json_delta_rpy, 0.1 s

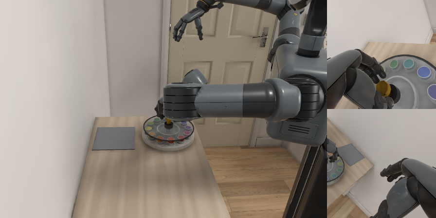R 492 -339 368, 0 0 -100, 82 57 1, 96, tips 17 -13 122, 29 106 123, 6 107 125, -18 107 121. L 494 -55 97, 1 1 -100, -98 19 -1, 39, tips 17 -19 124, 26 -75 124, 6 -74 124, -13 -40 66. Base. Camera 234 920 666, 25 -85 -47, -95 -30 4

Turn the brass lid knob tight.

{"left": {"rotation": {"roll": -0.3, "pitch": 0.0, "yaw": 10.8}, "grip": 0.41}}
